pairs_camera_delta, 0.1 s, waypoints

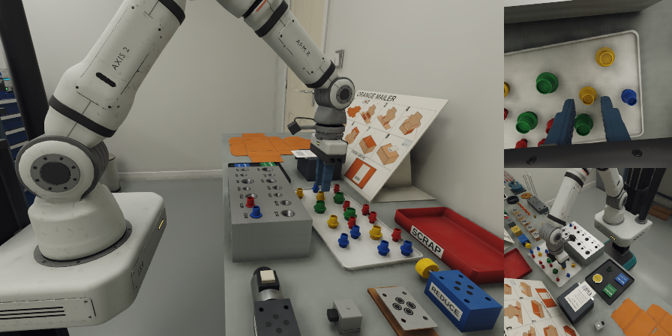R 182 40 653, -2 94 34, -12 -34 93, 29. Base. Camera 1114, 1 -94 -34

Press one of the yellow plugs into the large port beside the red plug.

position x=+0 y=+0 z=-1 rotation rx=+0.4 ry=-0.1 rz=-0.1 | base forward=+0 left=+0 turn_left=+0.0
